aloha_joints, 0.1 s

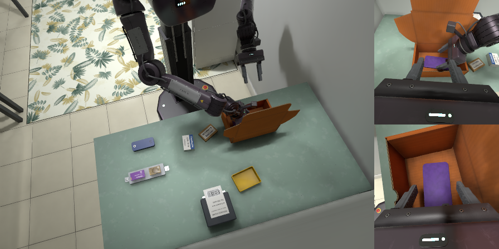R joints 42 8 -62 57 -45 -20 -148, 538 103 50, 18 54 -82, 95 -31 0, 85. L joints -32 38 -18 135 9 -37 -156, 427 158 212, 81 -22 -54, -26 -96 0, 54. Torso joints 836. Base. Camera 889 -330 1070, -41 14 -90, 43 90 -6
[-0.563, 0.670, -0.309, 2.350, 0.150, -0.648, -2.731, 0.49, 0.738, 0.133, -1.082, 0.993, -0.785, -0.351, -2.592, 0.78, 0.836, 0.000, 0.000, 0.000]

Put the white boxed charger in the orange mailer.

[-0.564, 0.670, -0.310, 2.351, 0.152, -0.648, -2.734, 0.49, 0.702, 0.238, -1.046, 1.220, -0.810, -0.446, -2.475, 0.78, 0.836, 0.000, 0.000, 0.000]
